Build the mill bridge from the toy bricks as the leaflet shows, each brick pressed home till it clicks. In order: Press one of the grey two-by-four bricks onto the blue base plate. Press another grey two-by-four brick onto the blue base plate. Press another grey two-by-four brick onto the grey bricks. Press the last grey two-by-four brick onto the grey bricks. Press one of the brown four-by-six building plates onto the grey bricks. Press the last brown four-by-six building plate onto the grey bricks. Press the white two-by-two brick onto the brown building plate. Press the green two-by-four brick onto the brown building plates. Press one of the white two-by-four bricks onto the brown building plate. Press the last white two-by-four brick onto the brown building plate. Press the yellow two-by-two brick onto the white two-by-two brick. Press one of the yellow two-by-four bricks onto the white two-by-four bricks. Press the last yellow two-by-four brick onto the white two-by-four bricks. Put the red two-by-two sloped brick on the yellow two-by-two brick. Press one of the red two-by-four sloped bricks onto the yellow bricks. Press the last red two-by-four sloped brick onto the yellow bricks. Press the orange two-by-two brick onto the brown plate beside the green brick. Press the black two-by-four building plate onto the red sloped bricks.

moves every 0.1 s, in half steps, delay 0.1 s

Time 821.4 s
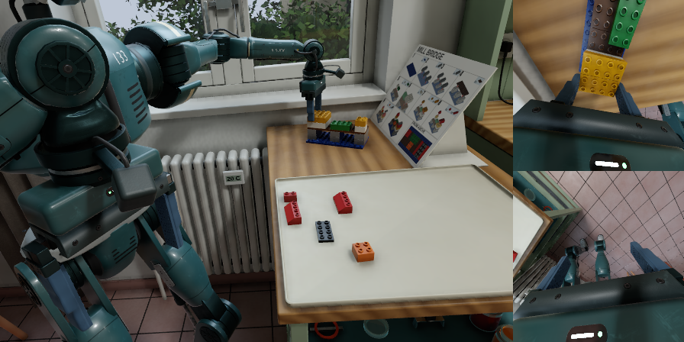C528 R461563310500600501446501416110e409540270 L542597519502600500453501412063e467533516

L500512500498500502500
hold
L500512500
hold
hold
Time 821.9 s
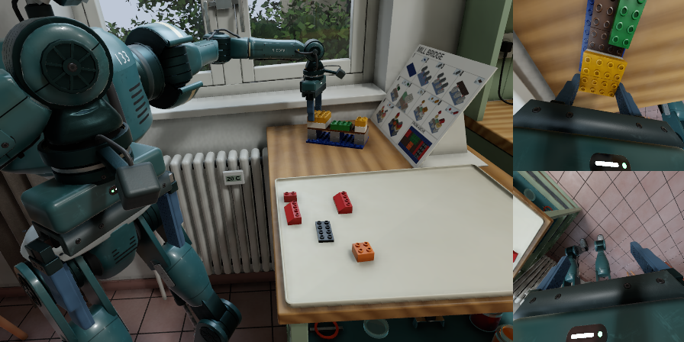C528 R462563311500600500446500416110e409540270 L542597519501600500453501412062e466533516

L500506500
L500500500498500502510
L500500500498500502509
hold
hold
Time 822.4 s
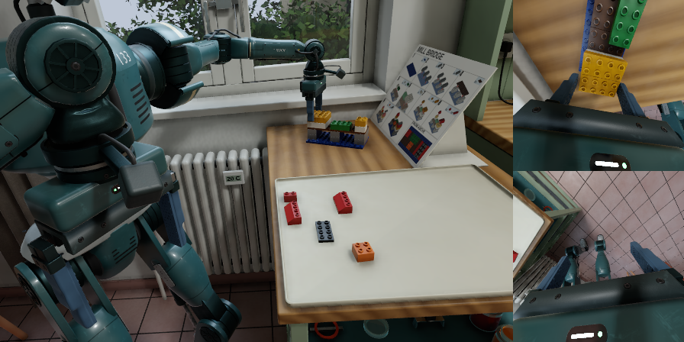C528 R462563311500600500446500416110e409540270 L542597519501600499453500412071e466533516

L500496500
L500484500
L498470498
L493462483500502500500
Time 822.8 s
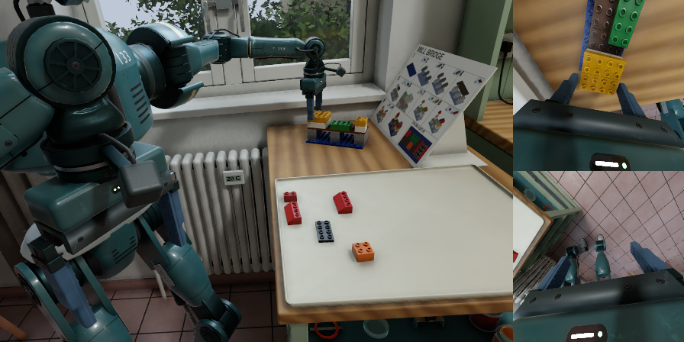C528 R462563311500600500446500416110e409540270 L542594519501600499453500412071e466533516

L488462462500504500467e483502503
L480474434500514500500e483506503
L472488410500524500500e483504503
L468498399500530500500e488502502
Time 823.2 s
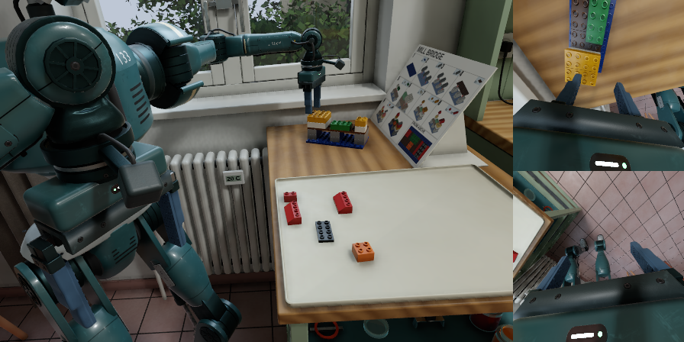C528 R462563311500600500446500416110e409540270 L538587508501600499446500416056e463533517

L468504398500534500500e494502501
L468508398500538502500e506496499
L468508398500538502500e512498498
L470506398500538500500e521500495
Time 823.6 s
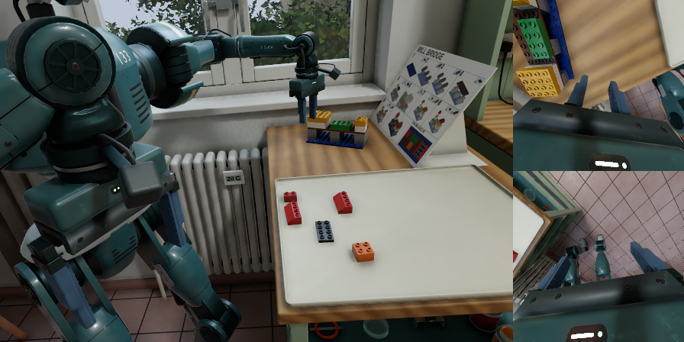C528 R462563311500600500446500416110e409540270 L531588485500600500426500433038e462533517

L468506398500538500500e530500493
L468508398498536502500
L468508398498536502500
L468508398500538500500
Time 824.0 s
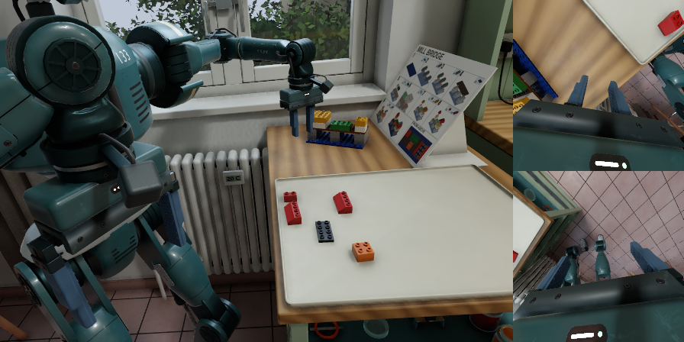C528 R462563311500600500446500416110e409540270 L523590460500600500409500459038e471532515

L470508398500538500500
L470508400500536502500
L470512400500536502500
L469520402500534500500
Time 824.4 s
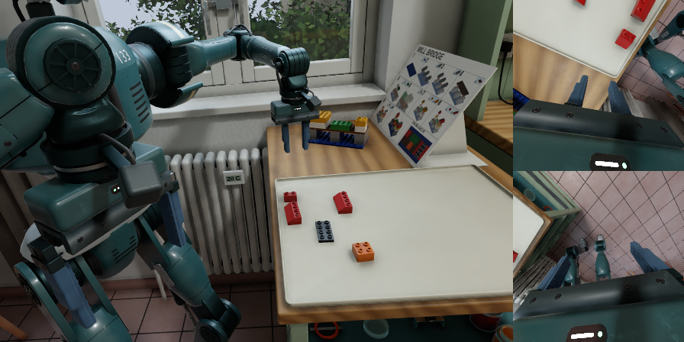C528 R462563311500600500446500416110e409540270 L516591440500600500401500483038e483531510

L472530408500528500500
L480542434498518500500
L488548462498508500500
L495536483
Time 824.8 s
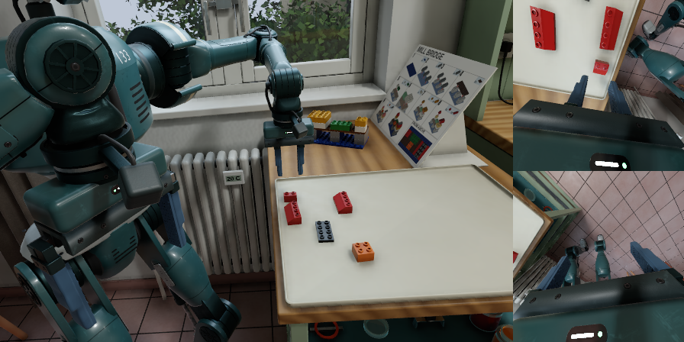C528 R462563311500600500446500416110e409540270 L511599423500600500400500502038e500531497

L499522496
L502510500
L502504500
hold
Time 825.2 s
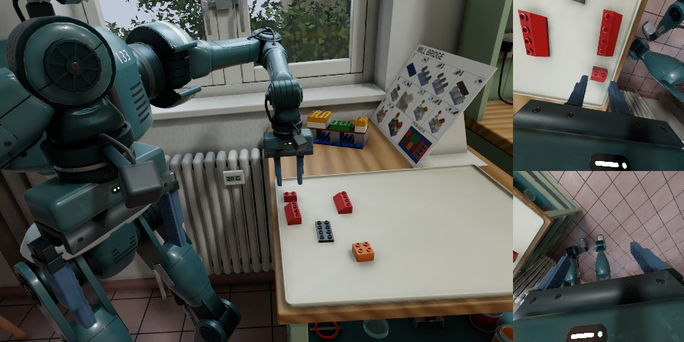C528 R462563311500600500446500416110e409540270 L511604422500600500400500502038e503533495

hold
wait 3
L498514502500502500500
L498530502
L498538500
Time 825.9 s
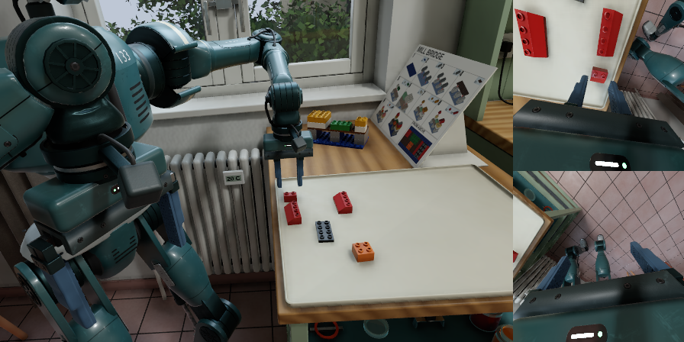C528 R462563311500600500446500416110e409540270 L510606422500600500400500502038e503533495

L500536500
L500526500
L500514500
L500506500
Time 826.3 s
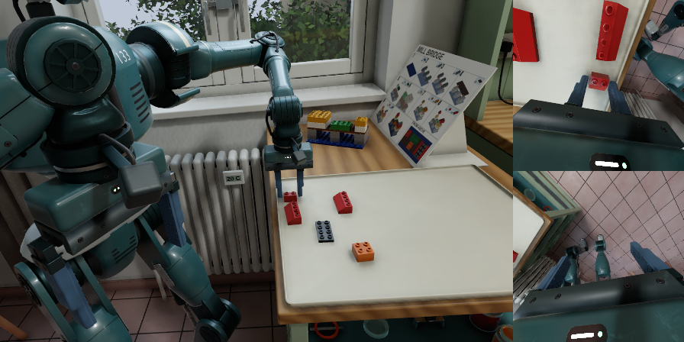C528 R462563311500600500446500416110e409540270 L510613422500600500400500502038e504535493

hold
hold
L500500500500500500462
hold
hold
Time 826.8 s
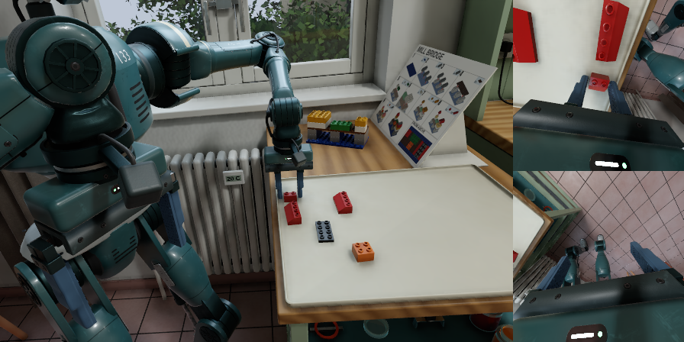C528 R462563311500600500446500416110e409540270 L510613422500600500400500502031e504535493

hold
hold
hold
L500484500
L502462500
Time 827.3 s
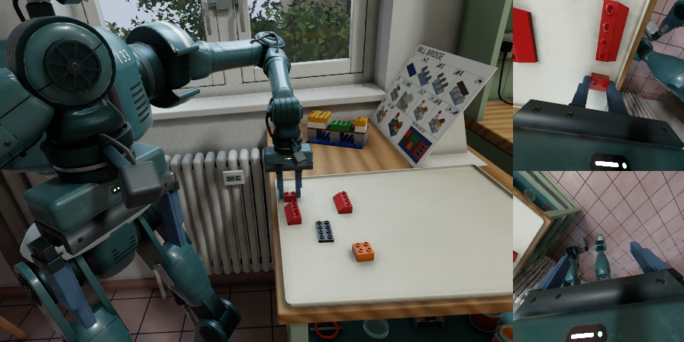C528 R462563311500600500446500416110e409540270 L510613422500600500400500502030e504535493

L505438507500498500500
L512422516500494500500
L527424533500484500500
L544436552500476500500
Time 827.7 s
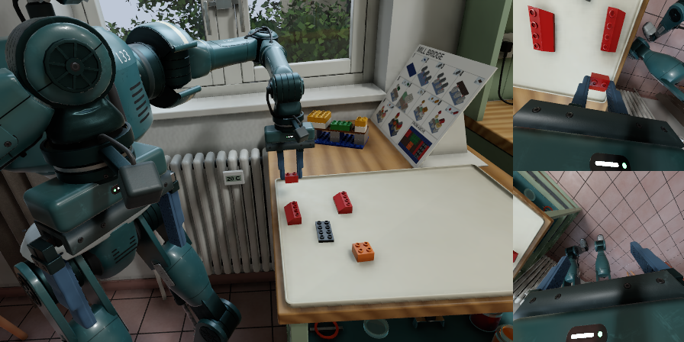C528 R462563311500600500446500416110e409540270 L514596426500600500400500497030e499531499

L558452568502468502500
L566466578502464500500
L570476580500464500500
L570480580500464500500e470506519
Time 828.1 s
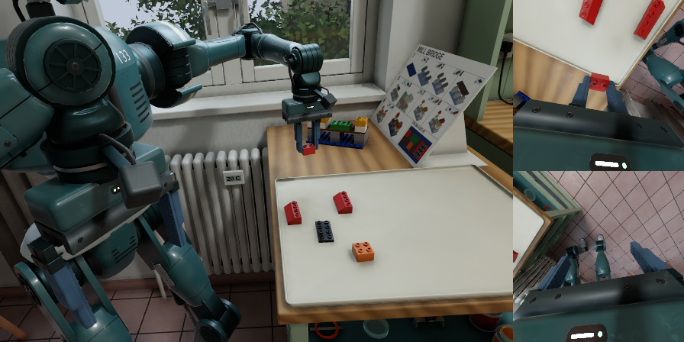C528 R462563311500600500446500416110e409540270 L526588440500600500403500474030e491530505

L570482582500462500500e480508513
Re502502502 L570484580500462498500e487506508
L570484580502464498500
L570484580502464500500
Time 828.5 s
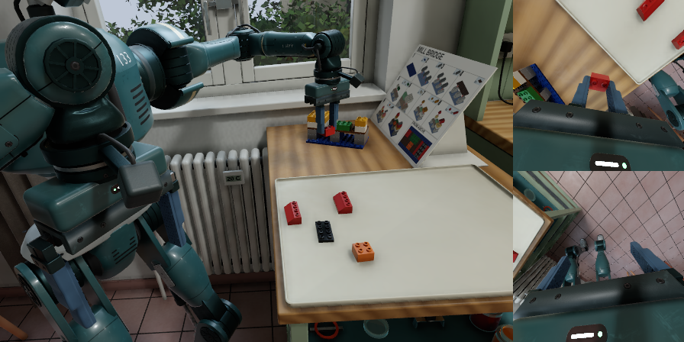C528 R462563311500600500446500416110e409540270 L542584457500600499415500448030e486531508

L568484580502464500500
L570484580502462498500
L570484580502462498500
L572486581500464498500
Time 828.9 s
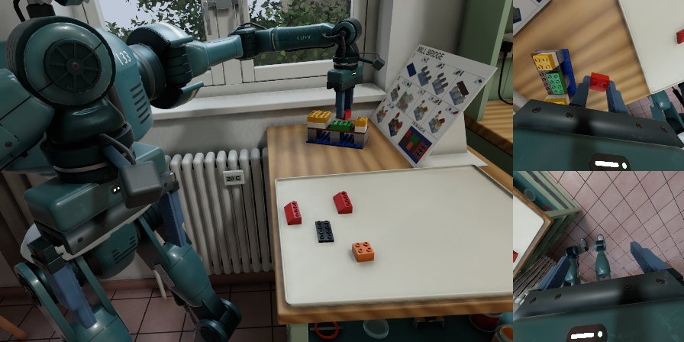C528 R462563311500600500446500416110e409541270 L557581475499600500433499426030e488531507

L572490581500468498500
L568496578502474498500
L555510562502482498500
L536524540
